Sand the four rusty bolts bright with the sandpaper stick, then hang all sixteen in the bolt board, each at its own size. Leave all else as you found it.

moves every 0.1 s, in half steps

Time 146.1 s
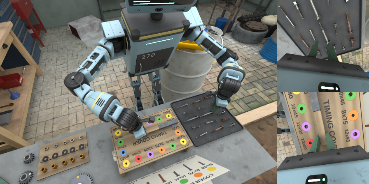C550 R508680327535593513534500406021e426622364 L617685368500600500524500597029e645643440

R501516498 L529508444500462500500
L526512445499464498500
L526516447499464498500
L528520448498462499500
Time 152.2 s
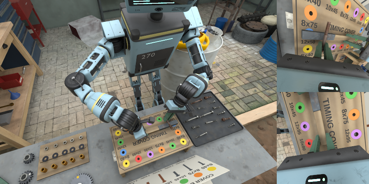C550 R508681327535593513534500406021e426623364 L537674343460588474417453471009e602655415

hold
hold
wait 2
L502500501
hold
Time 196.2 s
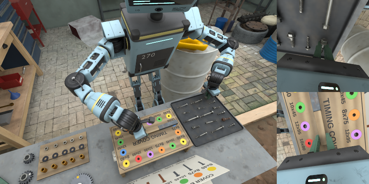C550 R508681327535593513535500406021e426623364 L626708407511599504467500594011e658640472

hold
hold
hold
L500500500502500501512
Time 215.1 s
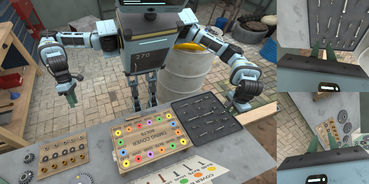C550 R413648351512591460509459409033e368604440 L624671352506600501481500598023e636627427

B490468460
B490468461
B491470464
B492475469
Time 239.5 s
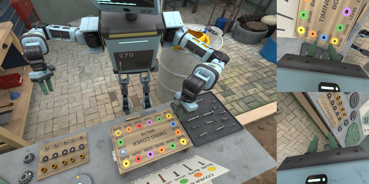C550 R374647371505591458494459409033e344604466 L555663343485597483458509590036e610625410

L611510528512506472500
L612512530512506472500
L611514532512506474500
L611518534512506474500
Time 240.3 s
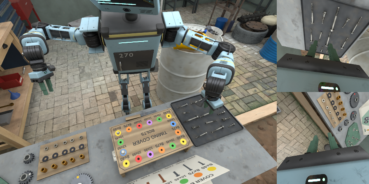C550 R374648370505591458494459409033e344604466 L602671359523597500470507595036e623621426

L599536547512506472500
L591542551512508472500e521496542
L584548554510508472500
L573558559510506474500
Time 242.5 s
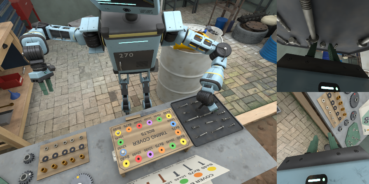C550 R374648371505591458494459409033e344605466 L631707384561578514477500597036e627631439

hold
L500500500500500500464
hold
hold
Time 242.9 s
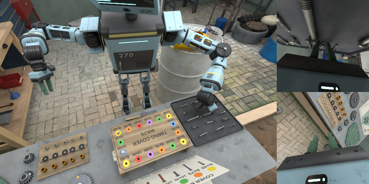C550 R374648371505591458494459409033e344605466 L631707384561578514477500597019e628631439

hold
hold
hold
L498486499
L496466499
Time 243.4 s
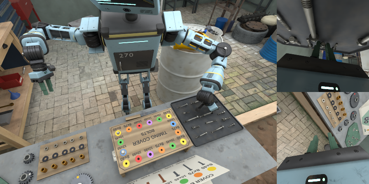C550 R374648370505591458494459409033e344605466 L631705384561578514477500597019e628630439

L489438495498498506500
L478418489495496509500
L463410483494496515500
L448414477493494519500
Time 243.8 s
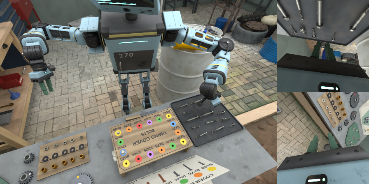C550 R374647371505591458494459409033e344605466 L626690382556582512476502597019e630625441

L436420471491494522500
L427428466489494522500e493480475
L419438464489494522500e489482466
L414444460491494522500e483488458
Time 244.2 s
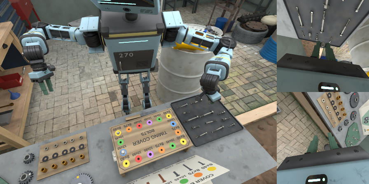C550 R374647371505591458494459409033e344604466 L611673375541591508471505596019e629620436

L410452459491496522500e479494452
L407456456489494522500
L404466458489494522500e473490449
L402466457489494522500e471480448
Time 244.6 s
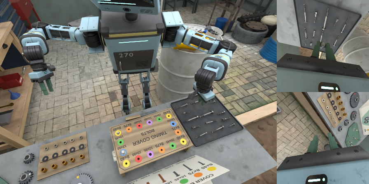C550 R374648371505591458494459409033e344604466 L590664366525597502466506594019e623619426

L400470456489494522500e468486447
L401474455491496522500e463496448
L399478454489496522500
L399480454489494522500
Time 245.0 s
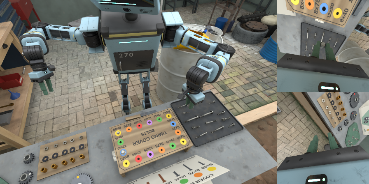C550 R374647371505591458494459409033e344604466 L565657355507600495461508592019e615617414

L398486456489494522500
L399486454489494524500
L397488453489496524500
L397490453489496522500
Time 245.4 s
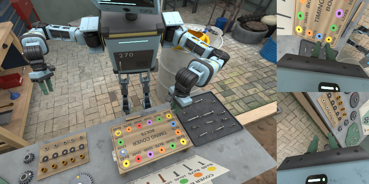C550 R374647371505591458494459409033e344604466 L543654345490599487456507590019e605619404

L397494453489494522500
L397496453489494522500
L397498453489496522500
L397500453489496522500
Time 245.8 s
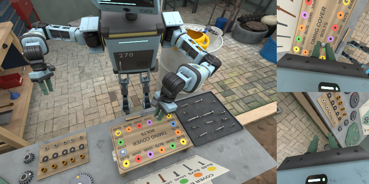C550 R374647371505591458494459409033e344604466 L523654336477595481452506588019e592621396

L397504453489494524500
L399506454487494523500
L399510454488494521500
L399514454489494522500
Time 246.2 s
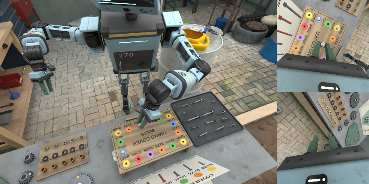C550 R374647371505591458494459409033e344604466 L498655325461587472447504585019e579625390

L399520454489494522500
L405526456489494522500
L419534462488496521500
L436540469488496519500
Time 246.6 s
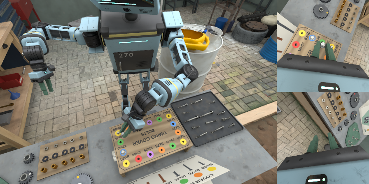C550 R374648370505591458494459409033e344604466 L479661316448578464444501583019e564631388

L462536481491496516500
L484526491495496511500
L497514497
hold
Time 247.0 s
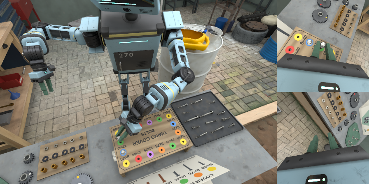C550 R374647371505591458494459409033e344604466 L475666314444573460442500581019e561636389

L502502501
hold
hold
hold
L500506500
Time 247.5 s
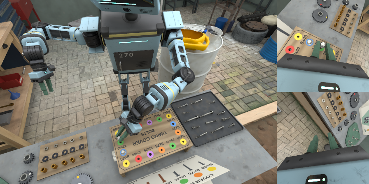C550 R374648371505591458494459409033e344604466 L475666314444573460442500581019e561636389

L502512499498500501500
L502516501
L500520500
L498532499
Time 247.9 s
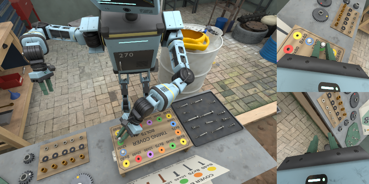C550 R374647371505591458494459409033e344604466 L476670314444572459442501581019e561638390

L500542500
L500540500
L500528500
L499514502
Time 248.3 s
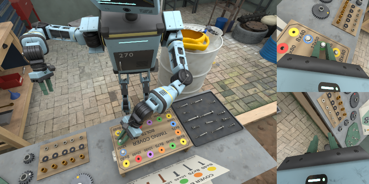C550 R374648370505591458494459409033e344604466 L475678314444572459442501581019e560642391

hold
hold
L500500500500500500512
hold
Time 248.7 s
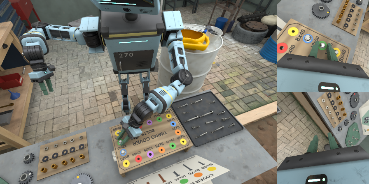C550 R374648371505591458494459409033e344604466 L475678314444572459442501581031e560642391

hold
hold
L502498501
L506486502
L512468503
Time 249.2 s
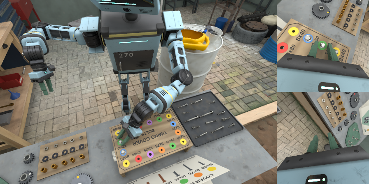C550 R374648371505591458494459409033e344604466 L476677314444572459442501581031e561642391

L530448511503502497500
L553434518505502491500
L577436522507504483500
L590446528511506476500
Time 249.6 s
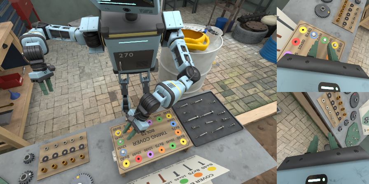C550 R374648371505591458494459409033e344604466 L487664318448577462443502582031e571635390

L599458531514506473500
L603466532514506473500
L609474534515506471500
L611480534515506471500
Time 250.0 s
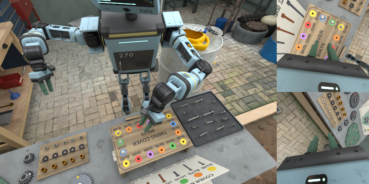C550 R374648371505591458494459409033e344604466 L509657325464589472448505585031e583626392

L611486532515506471500
L613492533515506471500
L613498533515508471500
L613502533514508473500
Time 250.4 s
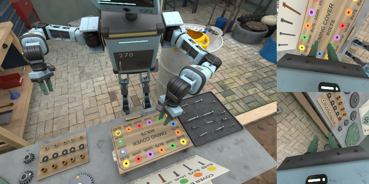C550 R374648371505591458494459409033e344604466 L533654332483597483453507588031e594620396

L613506533514506473500
L613510533515506471500
L611518532515506471500
L609522532514506473500
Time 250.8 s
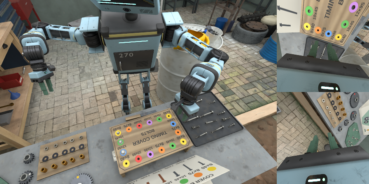C550 R374648371505591458494459409033e344604466 L557657339502600493459507591031e603617402

L608530531512506472500
L606536531513506470500
L604544530515506471500
L598550528514506473500
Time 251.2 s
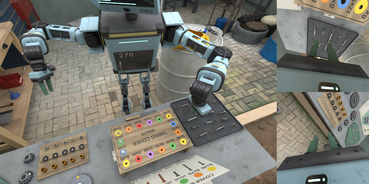C550 R374647371505591458494459409033e344604466 L580665346523597503464506593031e610617408

L590560526512506472500e519508520
L585570525512506472500
L573578521512506472500
L561584518512506472500
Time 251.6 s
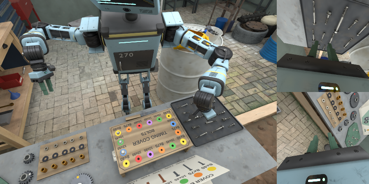C550 R374647371505591458494459409033e344604466 L599680351543590510469504595031e613621412

L546582513512506472500
L533574509512506474500
L517552505509504482500
L510532503505502489500
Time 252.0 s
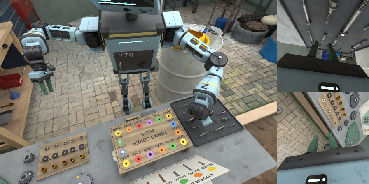C550 R374648370505591458494459409033e344604466 L606695353559579516473500596031e609628409

L504514501502502494500
hold
hold
hold
hold
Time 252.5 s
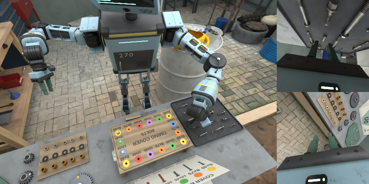C550 R374648371505591458494459409033e344604466 L607697354561578516474500597031e608629409

hold
Le500520506
Le500534513
Le499536512
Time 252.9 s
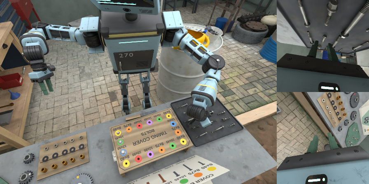C550 R374648371505591458494459409033e344604466 L607697354561578516474500597031e608633410

L500500500e497532512
Le495532511
Le495532511
hold
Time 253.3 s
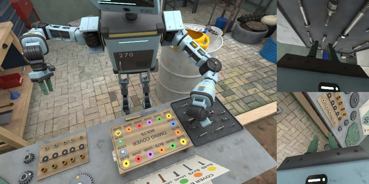C550 R374648371505591458494459409033e344604466 L607697354560578517474500597031e607640413

hold
hold
L503514503
L508526507e503498503
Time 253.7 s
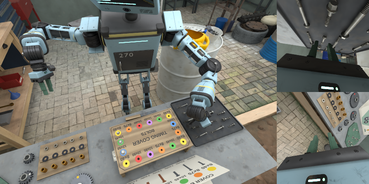C550 R374648371505591458494459409033e344604466 L607699354561578516474500597031e607640413

L512534510500498500500e504492499
L513532506e502492499
L509528505
L506520502
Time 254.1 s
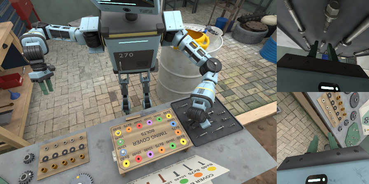C550 R374647371505591458494459409033e344604466 L610705355561578517473500596031e607640413

L503514503
hold
L502500501
L500500500500500500469
L500500500
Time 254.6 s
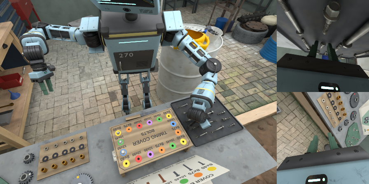C550 R374648371505591458494459409033e344604466 L610707356561578517473500596027e607640413

hold
hold
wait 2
L500490500
L500478500
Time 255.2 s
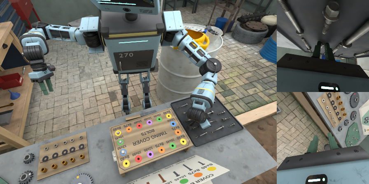C550 R374648371505591458494459409033e344604466 L610706356561578517473500596015e608640413

L497460497500502508500
L491446495499504516500
L485438494499506527500
L479438492499506533500
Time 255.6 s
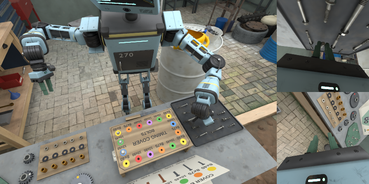C550 R374648371505591458494459409033e344604466 L608695355552584514476498597015e612635415

L474438488498508537500
L469440485500508537500
L463442483500508537500
L460444480498508537500
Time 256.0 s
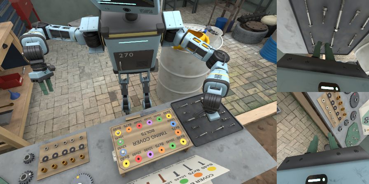C550 R374648371505591458494459409033e344604466 L602682352527596511484494598015e616629417

L457446477498508537500
L453448476500508537500
L449450475500508537500
L445454474498508537500
